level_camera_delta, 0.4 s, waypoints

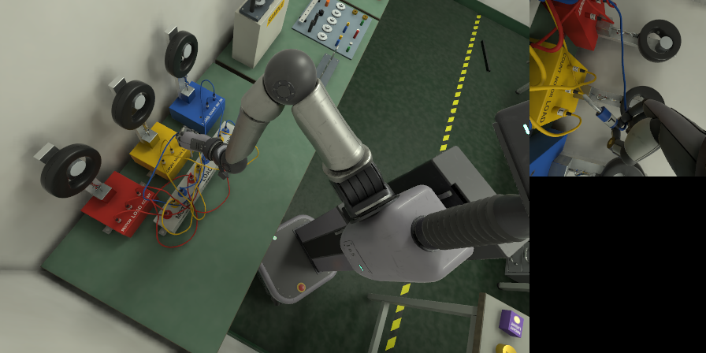R -117 697 400, -27 53 80, -96 -25 -15, 0, tips 13 35 90, 16 41 91, 5 38 53, -9 36 47. Base. Camera 891, 16 92 36, 99 -17 0

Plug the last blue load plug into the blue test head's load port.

R516530616527481484500t504515490i504485488m500500500r500500500 B500500500
